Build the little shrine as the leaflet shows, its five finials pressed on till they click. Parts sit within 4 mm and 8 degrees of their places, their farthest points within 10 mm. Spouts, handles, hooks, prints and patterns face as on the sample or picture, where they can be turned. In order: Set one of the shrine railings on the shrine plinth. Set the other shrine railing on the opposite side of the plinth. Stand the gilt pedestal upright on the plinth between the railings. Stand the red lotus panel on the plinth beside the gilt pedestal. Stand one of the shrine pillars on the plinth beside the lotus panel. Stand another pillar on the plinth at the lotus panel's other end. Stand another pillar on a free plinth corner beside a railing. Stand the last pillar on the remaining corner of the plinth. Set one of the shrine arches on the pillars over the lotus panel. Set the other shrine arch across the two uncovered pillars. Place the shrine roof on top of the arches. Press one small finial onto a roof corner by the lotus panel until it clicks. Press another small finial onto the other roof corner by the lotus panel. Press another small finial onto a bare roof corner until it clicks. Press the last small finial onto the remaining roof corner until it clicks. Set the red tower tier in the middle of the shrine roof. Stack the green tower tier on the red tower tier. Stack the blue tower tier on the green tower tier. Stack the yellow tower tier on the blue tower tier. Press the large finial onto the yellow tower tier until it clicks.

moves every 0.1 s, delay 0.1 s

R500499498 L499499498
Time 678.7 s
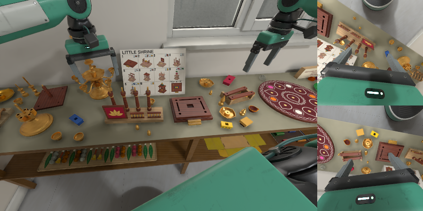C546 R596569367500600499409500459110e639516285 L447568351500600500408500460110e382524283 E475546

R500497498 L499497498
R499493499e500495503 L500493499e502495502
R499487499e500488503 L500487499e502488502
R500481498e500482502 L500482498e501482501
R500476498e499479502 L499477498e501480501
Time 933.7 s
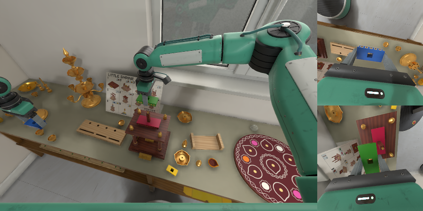C547 R484613362499600501474500404045e571535331 L361623337500600500403500526076e336560247 E500547

hold
hold
hold
R501498498
hold
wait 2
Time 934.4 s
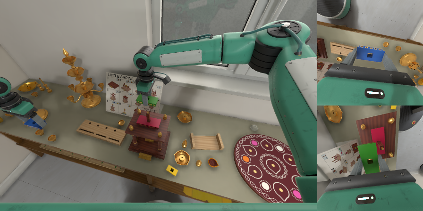C547 R484613362499600500474500404045e571535331 L361623337500600500403500526076e336560247 E500547

R501500486500501500500
R502501474
R503504471
R503508475e501500500
R502512485e497502501
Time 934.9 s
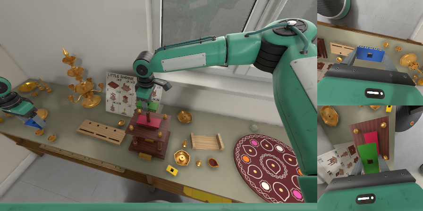C547 R484615353499600501473501404045e573534330 L361623337500600500403500526076e336560247 E500547

R501513495
R501511499499500500500
R502507499
R502505499
R501505499
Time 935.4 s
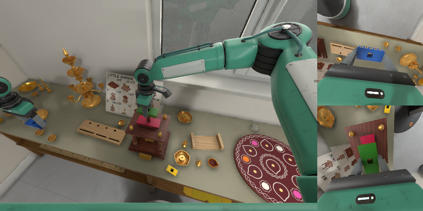C547 R485621350499600500473499404045e573536330 L361623337500600500403500526076e336560247 E500547

hold
hold
hold
R501509499
R501519499
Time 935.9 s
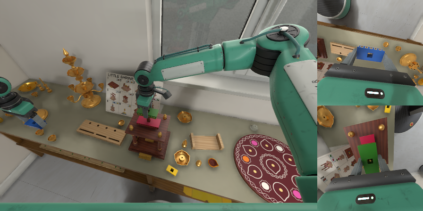C547 R485622351499600500473500404045e573537331 L361623337500600500403500526076e336560247 E500547

R501524499
R501522500501500500500e492512503
R502519499e493509502
R501514499
R502510499
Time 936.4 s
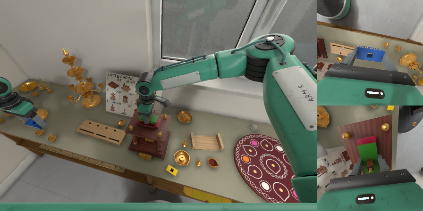C547 R485634351499600500473500404045e571543332 L361623337500600500403500526076e336559247 E500547

R501507499
hold
hold
hold
R502501500
R502500499499500500514
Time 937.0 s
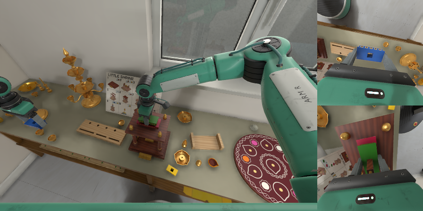C547 R485636351499600501473501404045e570545333 L361622337500600500403500526076e336560247 E500547

R501500499
hold
hold
hold
hold
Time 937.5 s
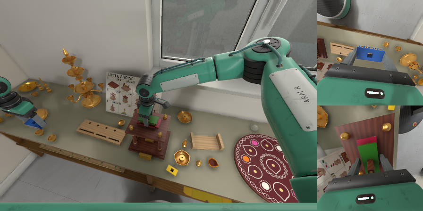C547 R485636350500600500473500404059e570545332 L361622337500600500403500526076e336560247 E500547

hold
R501495499 L511491501e501495507
R501490499 L523484503
R502485499 L538484506
R504483498500501500500 L549490508
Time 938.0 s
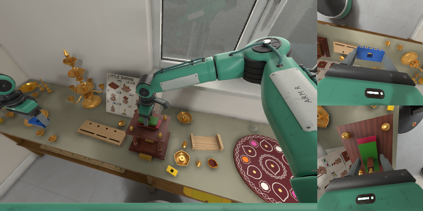C547 R485636350500600500473500404059e571545332 L368620338500600500403500525076e336560249 E500547

R514481493500505500500 L555493510
R527484485500510500500 L555496510
R538492480500513500500e535485491 L555496509
R544502476500516500500 L556496509e514505541
R546507475500517500500 L556497510e517502544
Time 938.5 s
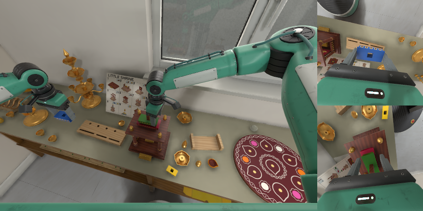C547 R497629344499600501458500409059e581538329 L397617343500600500403500526076e340563266 E500547

R546509476499517500500 L555497510
R546510476499517499500 L554497510
R546509476499517499500 L554497509
R546510475499516499500e537501483 L554497509
R546510475500516500500e540501479 L555496509
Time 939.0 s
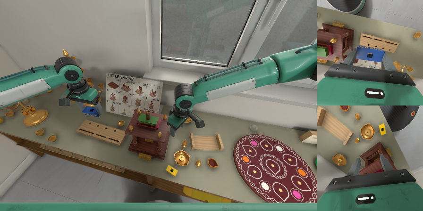C547 R522633331500600500431500427059e603536321 L426616349500600500403500526076e351564289 E500547

R546510475500517500500e540504476 L555497509
R546510475499517499500e545516472 L555498509
R546509476499517499500e547524467 L555497510
R545510476499516500500e548526461 L555497510500501500500
R536508480500513500500e539524464 L554497509
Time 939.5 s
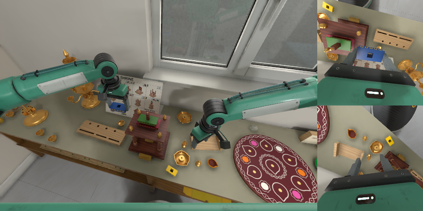C547 R546640319500600500412500453059e627542306 L455615354500600500403500526076e370566310 E500547

R525505486500509499500e526516474 L553497509
R513502493500505499500 L552497510
L550497510
R499500499 L541497507
L530497504
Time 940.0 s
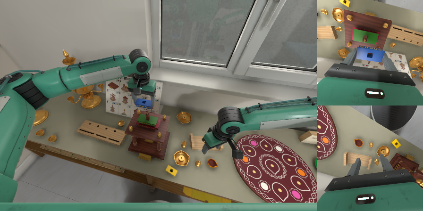C547 R555642314500600500407500464059e639550294 L484614359499600499404500526076e394567326 E500547

L515498501
hold
L498499499
hold
hold
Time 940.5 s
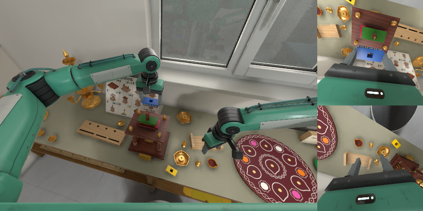C547 R555642314500600500407500463059e639550294 L490614360500600500404500526076e402567329 E500547

hold
R499499499 L498499498
R498499500 L497499498
hold
hold
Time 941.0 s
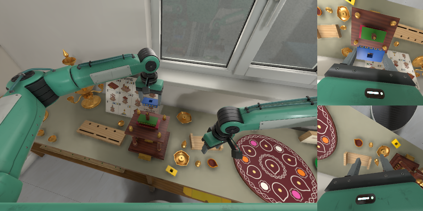C547 R555642314500600500407500463059e639550294 L489614360500600500404500526076e401567329 E500547

hold
L494500488
L490501477501501500500
L489505476
L491509480500501499500e489503495
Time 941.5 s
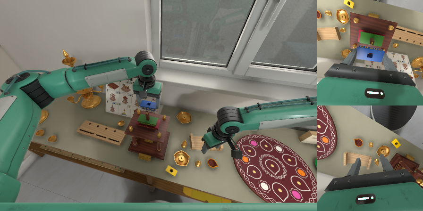C547 R555642314500600500407500463059e638550294 L487615354500600501404500527076e398567327 E500547

L495512488e492505496
L498512496
L500510499
L500507499
L499505498
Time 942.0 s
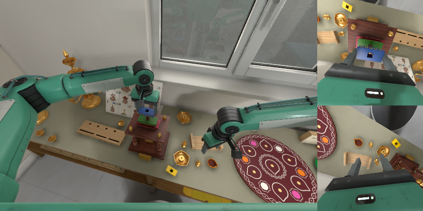C547 R555642314500600500407500463059e638550294 L485621351501600500404501528076e394570326 E500547

L499506498
hold
hold
L499499499
hold
L499501499
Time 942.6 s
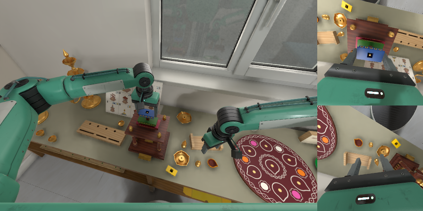C547 R555642314500600500407500463059e638550294 L485623351501600500404501528076e394571326 E500547

L499509499
L499517499
L499517499
L499514499
L499510499
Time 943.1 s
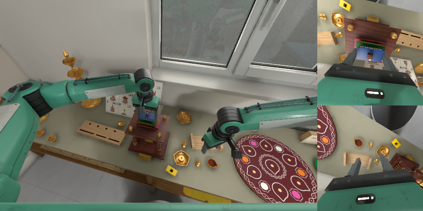C547 R555642314500600500407500463059e638550294 L485630351501600500404501528076e394575325 E500547

L499507499
L499504499
hold
hold
L499502499
L499500499500500499514
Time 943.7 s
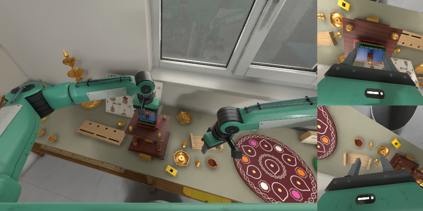C547 R555642314500600500407500463059e638550295 L485632351500600500404500528076e395576325 E500547

hold
hold
hold
hold
L499499499
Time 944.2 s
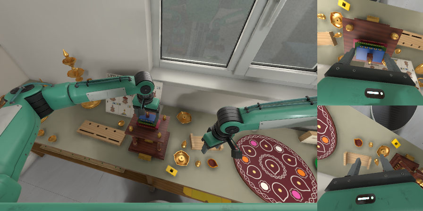C547 R555642314500600500407500463059e639550294 L485632351501600500404501528090e395576325 E500547

hold
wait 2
R499511499500500500484 L499495499
R498525499 L500491499
R497536499e494529509 L500487499
R497543499e493534509 L499486499e500490502
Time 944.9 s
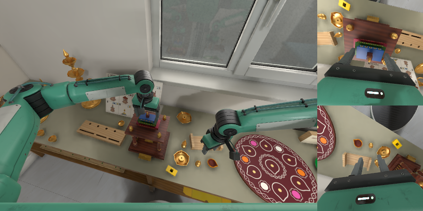C547 R555648314500600500407500463043e637553296 L485630351501600500404501528090e394576325 E500547

R498546498 L499490499e501491502
R497545498 Le502498501
R497537499500499499500
R497525499 L499499499
R499512499
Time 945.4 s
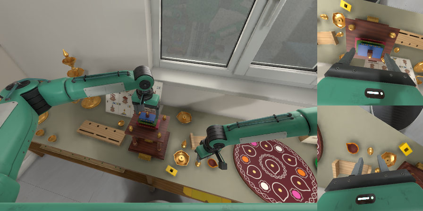C547 R553671314500600499407500463043e632568301 L485626351501600500404501528090e394573325 E500547

R500503499
hold
hold
R499505501
R498512503501500500500
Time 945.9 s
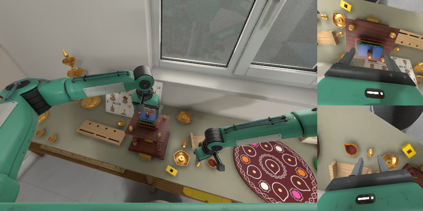C547 R553674314500600500407500463043e631570302 L485626351501600500404501528090e394573325 E500547

R498520503
R499527502e496521500
R500530500e496528496
R500529499
R500521499
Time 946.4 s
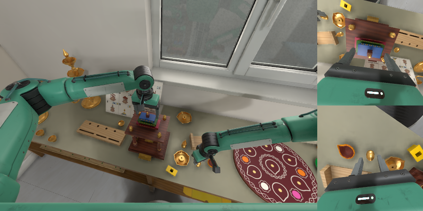C547 R552686316500600500407500463043e629579302 L485626351501600500404501528090e394573325 E500547

R500512499
R499505499
hold
hold
R500499499500500500460
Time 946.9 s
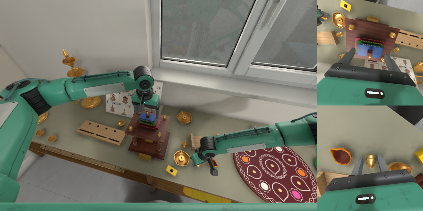C547 R552693316500600500407500463043e628584302 L485626351501600500404501528090e394573325 E500547

R500499499500500500460
R500499499500500500469
hold
hold
hold
R499496500 L500495489500501500481
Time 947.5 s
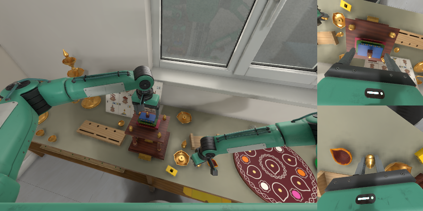C547 R552693315500600500407500463028e628584302 L485626351501600500404501528090e394573325 E500547

R499493500 L502493477500503500500
R499488499 L503503465501505500500
R500483498 L505517456500506500500
R500473499 L507526453500506500500
R501463501e510478497 L510530455500506500500
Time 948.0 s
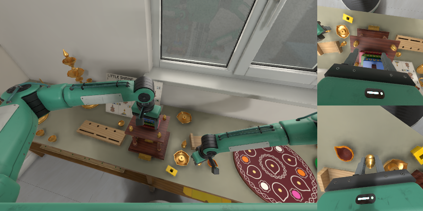C547 R552687316500600500407500463028e629581301 L487630335501600501406500535071e393575325 E500547

R503457503500501500500e511473496 L517531459500506500500
R506455504500502500500e513473492 L523531462499506500500
R508455505500502500500e515473489 L530530467499506501500
R510455507500503500500 L535530472500506500500e540519507
R513456508500503500500 L538529476500506500500e542520505
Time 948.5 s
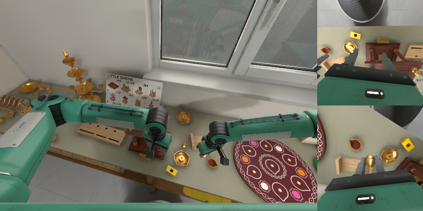C547 R556664318500600501406500465028e636568297 L499647314500600500411500546071e404587326 E500547

R513459509500503500500 L538527479500506500500e542521502
R511466507500503500500 L532522483500505500500e535517500
R508476505 L522516488500503499500
R503487503 L510508493
R499495501
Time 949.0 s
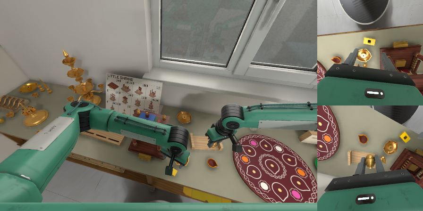C547 R562646322499600501405500469028e642558289 L515659305500600500415500553071e424597327 E500547

hold
R499499499500501500500
L500499499
R500499498500500500500
hold
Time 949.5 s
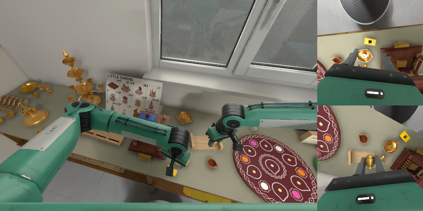C547 R562646322500600500405500470028e643557288 L516659305500600500415500553071e425597327 E500547

R498499499 L499505499
L499516499501501500500
L500526499
L500532499500501500500
L499535499
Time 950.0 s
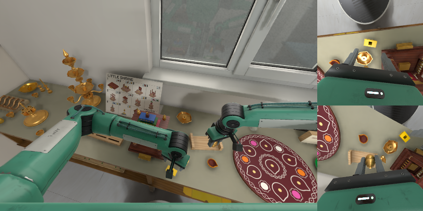C547 R562646322500600500405500470028e643557288 L516667305500600501416500554071e425600325 E500547

L499536499500500500500e503514493
L499536499
L499536499
L499530499
L499520499
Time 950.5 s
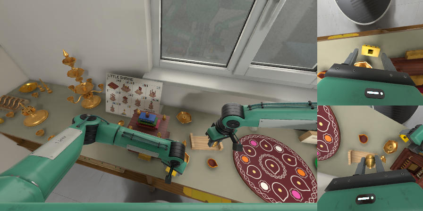C547 R562646322500600500405500470028e643557288 L516688305500600500416500554071e426609321 E500547

L499509499
L499503499
hold
L499499499
L499499499500500500460
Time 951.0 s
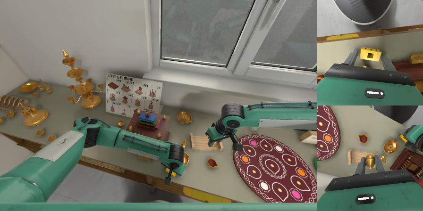C547 R562646322500600500405500470028e643557289 L516692305500600500416500554071e427612319 E500547

L499499499500500500460
L499499499500500500460
L500499499500500500490
L500499499500500500490
L499499499500500500490
